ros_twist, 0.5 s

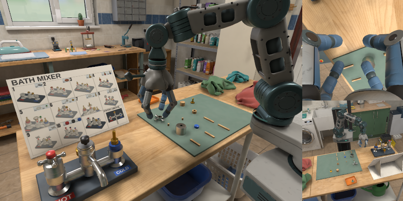R 436 337 168, 0 0 -100, 57 -83 0, 57, tips 0 -38 157, 38 0 158, 0 38 157, -38 0 157. Base. Camera -105 592 478, 84 -36 -41, -39 -92 2

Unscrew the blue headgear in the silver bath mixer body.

twist: {linear: {x: -0.075, y: 0.249, z: 0.072}, angular: {x: 0.01, y: -0.01, z: -0.70}}
gripper: {position: 0.057}
thumb: {thumb_x: 0.000, thumb_y: 0.000, thumb_z: 0.000}
index: {index_x: 0.000, index_y: 0.000, index_z: 0.000}
middle: {middle_x: 0.000, middle_y: 0.000, middle_z: 0.000}
ring: {ring_x: 0.000, ring_y: 0.000, ring_z: 0.000}
cmd_vel: {linear: {x: 0.000, y: 0.000}, angular: {z: 0.000}}
